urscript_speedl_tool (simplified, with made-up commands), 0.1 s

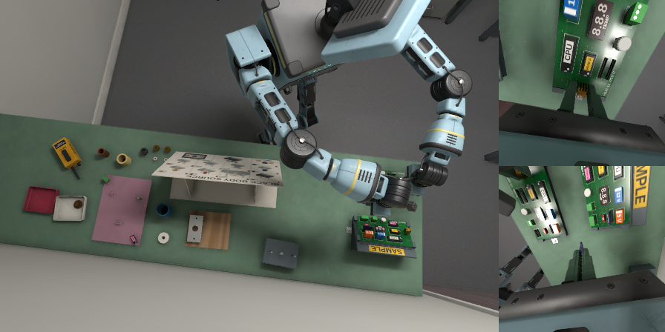R 421 1112 129, 0 100 0, -13 0 -99, 3. L 621 1260 217, 1 100 0, 12 0 99, 21. Base. Camera 1302, 0 97 23, 100 0 0

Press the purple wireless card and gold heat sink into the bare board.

right: speedl(in_tool([0.000, 0.000, 0.000, 0.00, 0.00, 0.00]), a=5)
right: rq_move(255)
left: speedl(in_tool([0.000, 0.000, 0.000, 0.00, 0.00, 0.00]), a=5)
left: rq_move(188)
set_base([0.000, 0.000, 0.00])
